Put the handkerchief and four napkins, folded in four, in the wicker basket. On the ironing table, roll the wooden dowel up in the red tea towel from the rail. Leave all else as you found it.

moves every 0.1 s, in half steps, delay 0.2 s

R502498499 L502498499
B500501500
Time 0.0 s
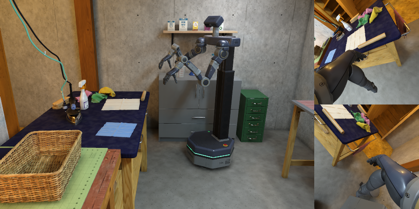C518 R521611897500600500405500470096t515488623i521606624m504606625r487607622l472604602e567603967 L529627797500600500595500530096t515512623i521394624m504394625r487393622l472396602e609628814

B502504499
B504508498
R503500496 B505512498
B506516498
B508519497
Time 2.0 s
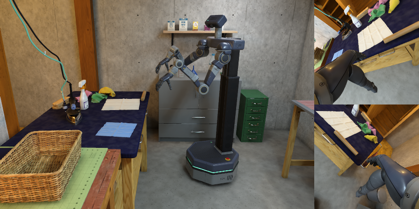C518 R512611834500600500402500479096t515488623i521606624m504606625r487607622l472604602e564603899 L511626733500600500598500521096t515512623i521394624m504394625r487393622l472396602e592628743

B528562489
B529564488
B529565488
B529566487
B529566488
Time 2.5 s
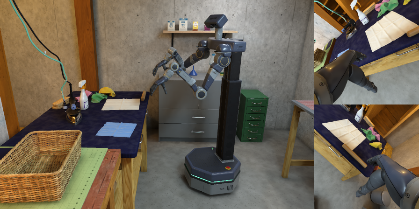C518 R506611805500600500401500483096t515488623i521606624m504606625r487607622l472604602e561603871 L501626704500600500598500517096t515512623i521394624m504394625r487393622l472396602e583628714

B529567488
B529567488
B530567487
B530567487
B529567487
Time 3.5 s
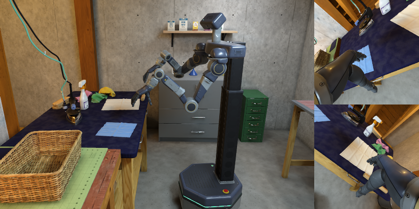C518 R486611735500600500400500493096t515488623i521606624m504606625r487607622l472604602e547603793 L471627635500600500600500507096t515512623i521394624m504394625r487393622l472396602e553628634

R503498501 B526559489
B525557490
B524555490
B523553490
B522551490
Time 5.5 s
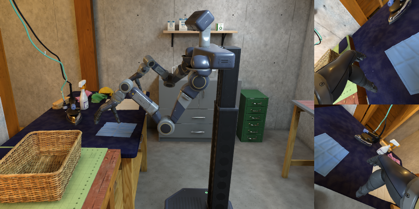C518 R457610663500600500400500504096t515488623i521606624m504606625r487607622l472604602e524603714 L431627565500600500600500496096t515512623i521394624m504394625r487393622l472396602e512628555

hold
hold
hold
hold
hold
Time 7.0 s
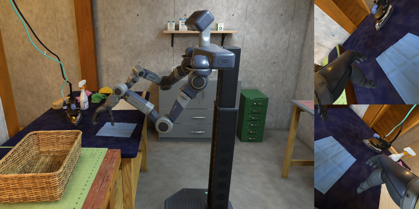C518 R438628647500600500400500491080t515502627i521596626m504599625r488597622l472598605e514606704 L422635580500600500597500475078t515496627i521405627m504402626r488403622l472402605e510626557

R469532473501492502500i500501499m500495500r500495500l501495502 L486516525500516500500t499511498i501496498m500505500r500505500l501505502
R472528476499490503500t500498499i500496500m500495500r500496500l501496502 L489516519501516502500t500502499i500502500r500504500l501504502
R476526478498490501500t500502499i500494500m500495500r500495500l500496501 L492516515501516502500i500507500m500505500r500505500l500504501
R480522483500494500500t500503500m500495500r500496500l500498501 L492514511501510502500t500497500i500504500m500504500r500504500l500503501
R482522486t500504500i500496500m500495500r500495500l500496501 L492512511500504500500t500496500m500505500r500505500l500504501
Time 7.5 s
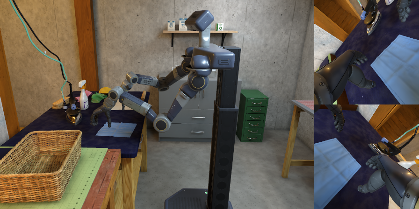C518 R429637640501600500402501483072t515503625i521590625m504590625r488590622l473594608e509606698 L418641587500600500591500459073t515498625i521409626m504410626r488410621l472406608e508625558

R484522486501498502500t500505500i500496500m500495500r500496500l500494501 L492512511500504500500i500503500m500505500r500504500l500506501
R484520486499496503500i500495500m500495500r500495500l500492501 L494512510t500493500i500503500m500505500r500505500l500508501
R484518486t500504500i500495500m500496500r500496500 L495514507502502499500t500496500i500504500m500504500r500504500
R485518487500498500500t500504500i500495500m500495500r500495500l500494500 L495512507500502500500t500493500i500507500m500505500r500505500l500505500
R488518488t500505500i500495500m500496500r500496500l500496500 L495512507501502502500t500497500i500504500m500504500r500504500
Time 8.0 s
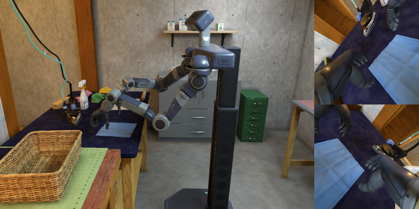C518 R424643637500600500402500480059t515509624i521583625m504583625r488583622l472585609e507607694 L415645590500600500590500456060t515491625i521414626m504417626r488417621l472416609e506624558

R488516490500498500500t500504500i500495500m500495500r500495500l500495500 L495510507501504502500t500497500i500504500m500505500r500505500l500505500
R488514490501496502500t500504500i500495500m500496500r500496500l500497500e489494492 L498510505t500496500i500505500m500504500r500504500
R491512491501496502500t500504500i500495500m500495500r500495500l500495500 L497508504500502500500t500492500m500506500r500505500l500505500
R492510493t500504500i500496500m500496500r500496500 L497510504500502500500t500496500i500505500r500504500
R495510494500498500500t500504500i500495500m500495500r500495500l500495500 L497508504500504500500t500496500i500506500m500506500r500505500l500505500
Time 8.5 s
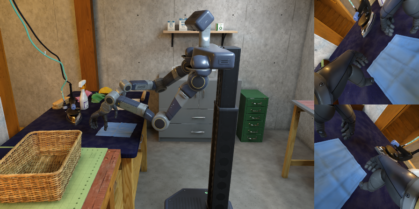C518 R420648634500600500403500477046t515515624i521575625m504576625r488576622l472578609e504607692 L414648592500600500588500453046t515485625i521422626m504424626r488424622l472422609e506623559

R497508495500496500500t500504500i500496500m500496500r500496500l500496500 L499506503t500496500i500506500r500504500
R499504498t500505500m500497500 L500504500501502502500t500495500i500505500r500503500
R502502499t500505500 L502502499i500503499
Rt500506499i500497499m500498499 L504500498500500500500t501487497i500508498m500503498
Rt501518496i500490498m500495499 Lt500498500i500501500m500500499
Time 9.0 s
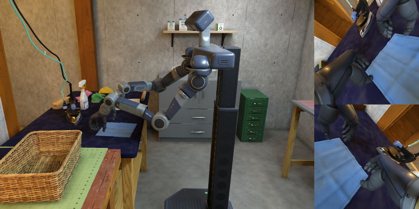C518 R418650633500600500403500475034t515521624i521570625m504570625r488571622l472572609e504607690 L413650593500600500587500451033t515478625i521430626m504430626r488429622l472427609e506623559

Rt500505499i500497500m500498500 Lm500499500
Rt500497501i500503501m500501501 Lt499505501
hold
Li500499500
R504496500 L504496500
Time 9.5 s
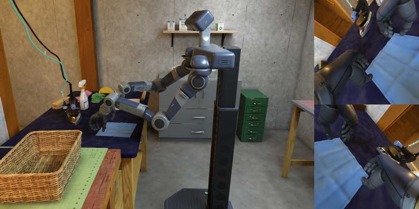C518 R419650633500600500403500475028t515526624i521568625m504569625r488571622l472572609e504607690 L413650593500600500587500451031t515476624i521431626m504430625r488429622l472427609e506623559

hold
hold
hold
L502500499
R502504499 L502504499
R504508498 L504508498
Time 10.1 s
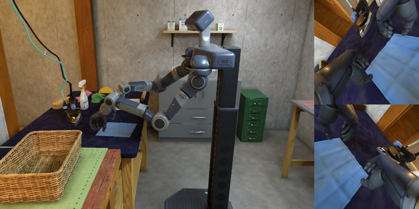C518 R419650633500600500403500475030t515524624i521570625m504569626r488571622l472572609e504607691 L413650593500600500587500451031t515476624i521430626m504430625r488429622l472427609e506623559

R504510498 L504510498
R502510499 L504510498
R502510499 L504510498
R504510498 L504510498
R504510500 L503510501
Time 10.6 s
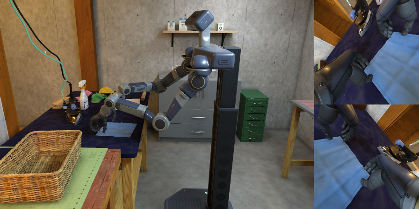C518 R419653633500600500403500475030t515524624i521570625m504569626r488571622l472572609e505608690 L413653592500600500587500451031t515476624i521430626m504430625r488429622l472427609e507624559

R504508500 L503508501
R503506501 L504506498
R502504499 L504504498
R502502499 L502504499
R504504498
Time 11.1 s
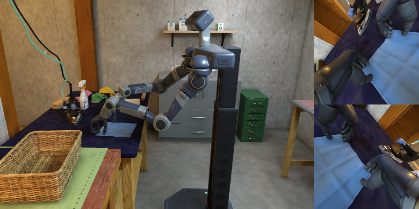C518 R419655633500600500403500475030t515524624i521569625m504569626r488571622l472572609e505609690 L414655592500600500587500451031t515476624i521430626m504430625r488429622l472427609e508625558

R502506499m500501500 L502504499
R502500499 L502500499
Rt500499500
hold
Ri501501500m499501500
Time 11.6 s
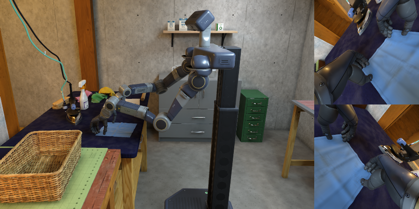C518 R419655633500600500403500475031t515524624i521570625m504570625r488571622l472572609e505609690 L414655592500600500587500451031t515476624i521430625m504430625r488429622l472427609e508625558

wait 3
R502502499 L502502499
R502504499 L502504499
R502506499m501500500 L502508499
R502508499i500501500
L502510499
hold
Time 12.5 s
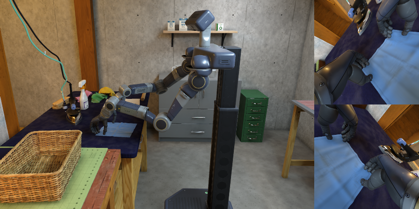C518 R419655633500600500403500475031t515524624i521570625m504570625r488571622l472572609e505609689 L414655593500600500587501451031t515476624i521430625m504430625r488429622l472427609e508625558

Lt501499500m499500500
R502510499t500502500i500499500m500498500r500498500l500498500 Lt501497500i500501500m499502500r500502500l500502500
R504508498t501513497i499494499m500497499r500494500l500495500 Lt501488498i500506499r500506500l500506500
Rt503531489i499485496m500492497 L504510500t503473492i500514496m501507498
R504508498t506546477i499475491m500487495l500496500 L506510499t505458480i499523492m501512496r500505500l500505500
R506506499t507541474i499476490m500486495r500497500l500497500 L509508500t506458474i499525490m501514495r500504500l500504500
R508504498t505526483i499481492m500490497r500496500l500496500 Lt504473483m500510497r500504500l500505500
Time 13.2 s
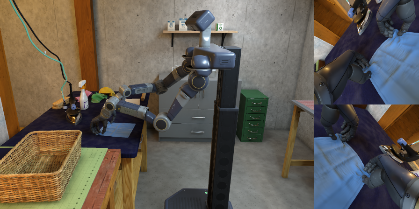C518 R419656632500600500403500475000t517549616i521558622m504562622r488565622l472567609e506610689 L414656593500600500587501451000t517453618i521442622m504438622r488435622l472433609e508625558

R508506498500500500500t505522486m500492498r500495500l500495500 L509506500t504482489i500517493r500505500l501505500
Rt506521487r500495500l500495500 Lt503484491i499518494m500504500r500505500l501505500
R505508502t505518489i504482494m501492499r500496500l500496500 L506510499t499520509i499494503m500495505r500501500l501500500
R506508499t505517490r500496500l500496500 L507512501i499496503r500499500l500498500
R508510498t505518489 Lt500517508m500496503r500499500l499500500
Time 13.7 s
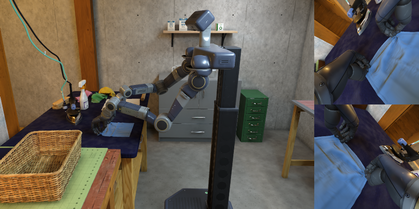C518 R420656632499600500403499475000t515552617i517558623m504557622r488559622l472561609e506610690 L415656593499600501587501451000t515448617i520443624m504445622r488442622l473440609e509626558

Rt504521487i499480492m500492497r500497500l501497500 L506514499t500504502i501497501r500504500l500505500
R505512497t504520488m500494498r500497500l501497500 L509514500t501489497i500503499m500502500
R507512496t505525483i497477489m500493497 L509514500t503475489i499511496m500506498r500504500
R500500500500500500500t499484508i498500502m500505504r500502500l500502500 L499500498500500500500t506464479i499518492m500510496
Rt501500502i497495499m500502502r500499500l500499500 Li499517492m500508496r500502500l500501500
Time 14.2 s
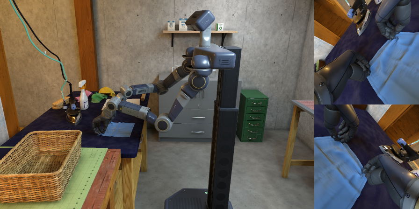C518 R421656632499600500403499475000t516554617i523556624m504551621r488555622l473557609e507611690 L415656593499600501587501451000t515456622i521444624m504444624r488444622l473443609e509626558

Rt503517491i497484493m501497499r500498500 Lm501508496l500501500
Rt506534477i498476487m501490495r500496500l500496500 Li498519491l500502500
Rt506531478 Lt506475484r500501500
Rt500484506i500499501m500504502r500504500l500504500 Lt500516506i499500502m500497502r500497500l500497500
Rt500483506
